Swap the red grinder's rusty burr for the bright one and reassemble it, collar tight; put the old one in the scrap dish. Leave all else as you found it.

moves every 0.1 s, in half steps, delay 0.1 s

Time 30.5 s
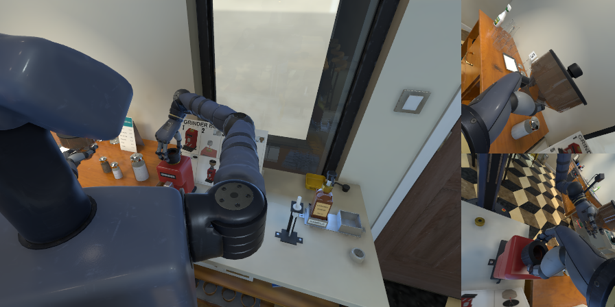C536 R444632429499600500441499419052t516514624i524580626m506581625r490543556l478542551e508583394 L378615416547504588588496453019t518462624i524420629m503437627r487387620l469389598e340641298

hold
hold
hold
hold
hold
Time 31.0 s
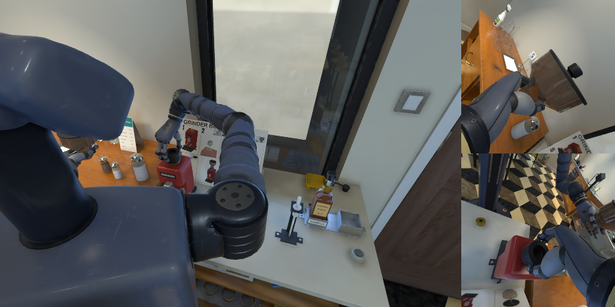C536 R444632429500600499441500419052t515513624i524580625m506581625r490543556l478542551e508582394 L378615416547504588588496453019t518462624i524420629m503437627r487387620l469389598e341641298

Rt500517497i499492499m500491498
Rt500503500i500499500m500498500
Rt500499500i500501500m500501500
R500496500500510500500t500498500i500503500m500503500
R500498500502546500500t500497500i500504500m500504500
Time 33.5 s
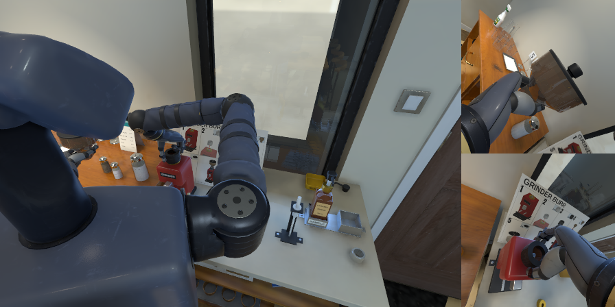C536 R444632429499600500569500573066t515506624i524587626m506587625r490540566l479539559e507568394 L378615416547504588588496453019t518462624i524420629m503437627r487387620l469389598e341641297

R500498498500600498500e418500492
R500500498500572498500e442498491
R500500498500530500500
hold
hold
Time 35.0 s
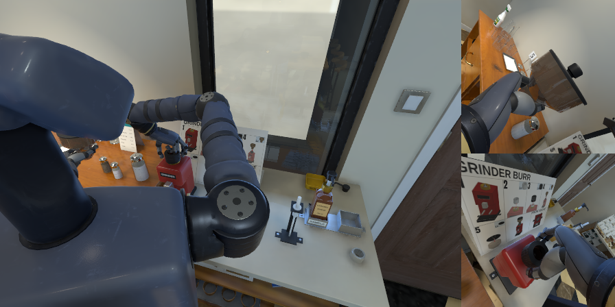C536 R444632429500600500598500520066t515506624i524587626m506587625r490540566l479539559e490566392 L378615416547504588588496453019t518462624i524420629m503437627r487387620l469389598e340641298

Rt500512500i499495500m500495499r500500499l500500499
R500500500500498500500t500504500i500496500m500496500r499500500l501500500
R500500500500484500500t500499500i500495500m500495500
R500500500500448500500t500500499i500499500m500499500r500500501l500500501
R500498500500414500500t500516498i499493499m500493498r500500499l500501499
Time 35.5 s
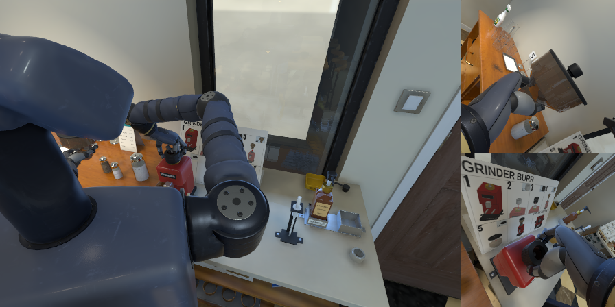C536 R444632429500600500595500530056t515511625i524581626m506582626r489540566l479539559e490566392 L378615416547504588588496453019t518462624i524420629m503437627r487387620l469389598e340641298

R500498500500400500500t502530494i499487498m500487496r501500497l500500497e570468500
R500498500500398500500t502538491i498482497m500482495r500500497
R502498500500398500500r500500497l501501497e585478495
R502498500500400502500t502538490i498480497m500480495r500500497l501501497
R502498500500400502500e591496487
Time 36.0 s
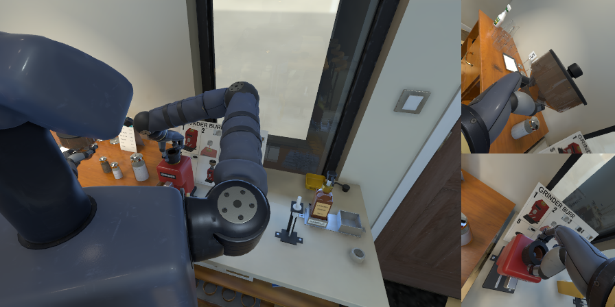C536 R444632429500600500531500595052t516514624i523580625m505581625r490540563l479540556e509559392 L378615416547504588588496453019t518462624i524420629m503437627r487387620l469389598e341641297

R502498502500400500500t502537491i499481497m500481496r500500497l500500498
R502500500500400500500t502535491i499483497m500482496r500500497l500500498
R502500500498406502500t501533492i499484497m500484496l500500498e565504481
R502500502498418502500t501529494i499486498m500485497r500501498l500501498e542494484
R502500502500430500500t501527495i499487498m500486497r500501498
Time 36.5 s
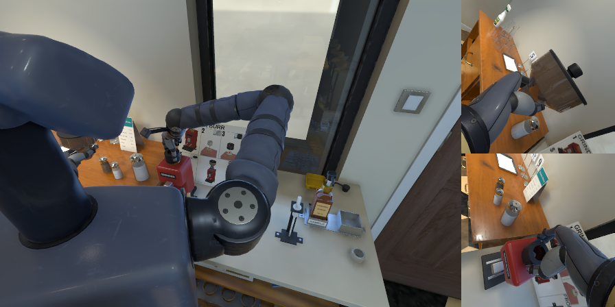C536 R444632429500600500443501582052t516513624i524580625m505580625r490540558l479540553e531560388 L378615416547504588588496453019t518462624i524420629m503437627r487387620l469389598e341641297

R500500502500436500500t500525495i498488498m500487497l500501499
R500500502498436502500t500524495m500488497r500501499l500501499
R500498502498436502500t500524496i499489499e513558505
R500498502498436500500t500528494i499486498m501486497r499501499e504580509
R500498502500428500500t501531493i499485498m500485496r499501499e491594512
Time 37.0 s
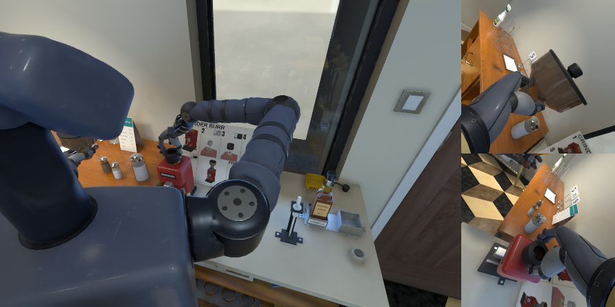C536 R444632429500600500406500534052t516513624i524580625m505580625r490541557l478542551e536567387 L378615416547504588588496453019t518462624i524420629m503437627r487387620l469389598e341641297

R500500502500418500500t501532493m500484496
R500500502498410500500r500501499
R500500502498404500500t500531493
R500500502498398500500
R500500502498396498500
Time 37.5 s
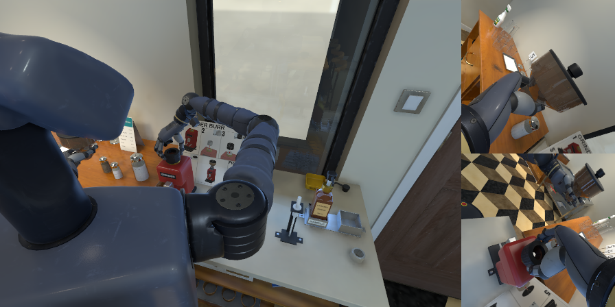C536 R444632429500600501411500454052t516513624i524580625m506580625r490543556l478542551e525583391 L378615416547504588588496453019t518462624i524420629m503437627r487387620l469389598e340641298

R500500500498420498500e406488509
R498498500498462498500t499529494
hold
Rm500485497
hold
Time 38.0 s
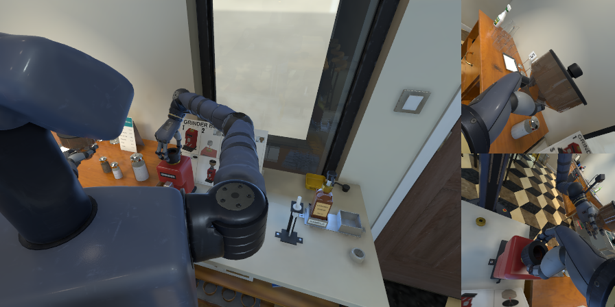C536 R444632429500600500442499419052t516513624i524580626m506580625r490543556l478542551e507583394 L378615416547504588588496453019t518462624i524420629m503437627r487387620l469389598e341641298

Rt499515498i499493499m500492498
R500500500500502500500t501500500i500499500m500499500
Rt500498500i500502500m500501500
R500500500500502498500t500497500i500503500m500502500
R500500500500526498500t500497500i500504500m500503500
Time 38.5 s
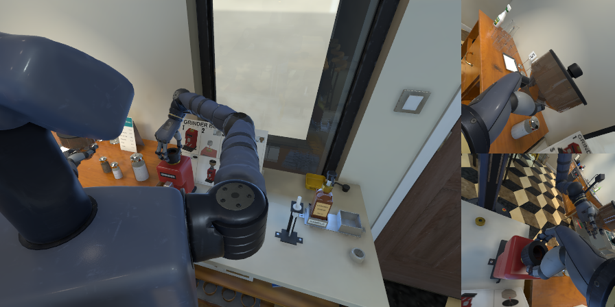C536 R444632429500600500441500419056t516511624i525582626m506582626r490543556l478542551e508583394 L378615416547504588588496453019t518462624i524420629m503437627r487387620l469389598e341641297

R500500500500566500500t500493500i500506500m500507500r500499502l500499501
R502500500500594500500t499495500i499504500m500504500r500498506l501497503e605496484
R504498499500602500500t499498500r500499505l501498505
R502498498500598502500r500499503
R497498497500590502500r500500502l500500502e567464479 Le500500502
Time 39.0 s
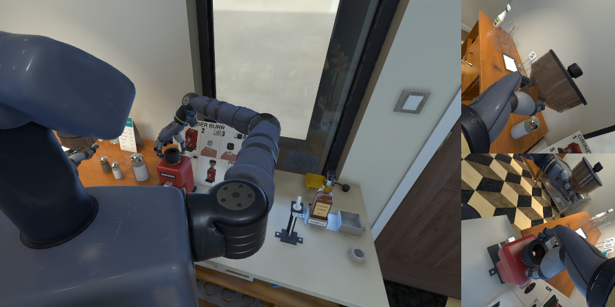C536 R444632430501600500403501477067t516505624i524587626m506588626r490541561l479539555e526582391 L378615416547504588588496453019t518462624i524420629m503437627r487387620l469389598e340641297

R498498498500582502500r500500502l500500502e543448484
R500498498500576502500r500500502
R502500498498570502500r500500502
R502500498498568500500r500500502l500500502
R500500500500572500500r500500502e496480499
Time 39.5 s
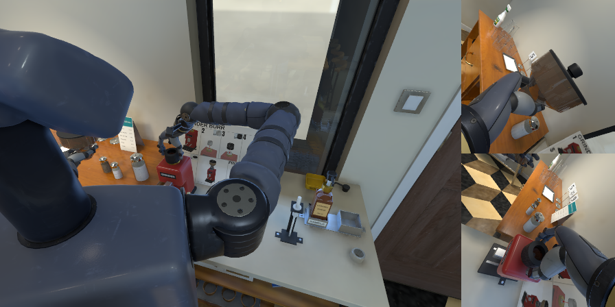C536 R444632429500600499412500548066t515506624i524587626m506587626r490541563l478539557e537571387 L378615416547504588588496453019t518462624i524420629m503437627r487387620l469389598e341641297

R498498500500576500500r500500502
R498498500500580500500l501500501
R498498500500590500500
R500500500500600498500
R500500500500602498500
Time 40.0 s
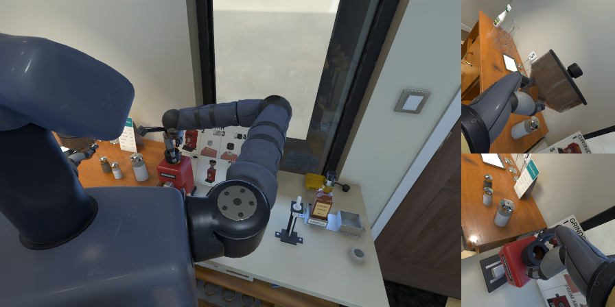C536 R444632429499600499471501596066t515506624i524587626m506587626r490541566l479539559e531567389 L378615416547504588588496453019t518462624i524420629m503437627r487387620l469389598e340641298

R498500500502602498500e408496519
R500500500500604498500
R500500498500604498500
R500502498498602498500e402500504
R500502498498602498500e405482495
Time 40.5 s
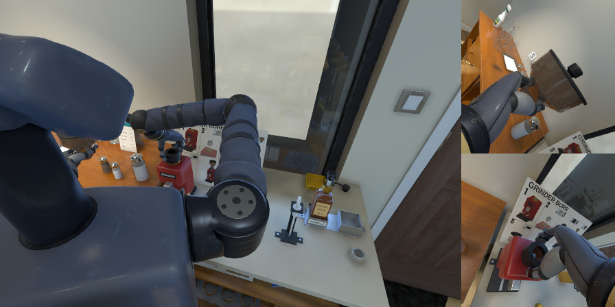C536 R444632429499600500563500578066t515506624i524587626m506587626r490541566l479539559e509569394 L378615416547504588588496453019t518462624i524420629m503437627r487387620l469389598e341641298

R500498498500604498500e414490491
R499498496500586498500e432500491
R500498498498546498500
R502500500
hold
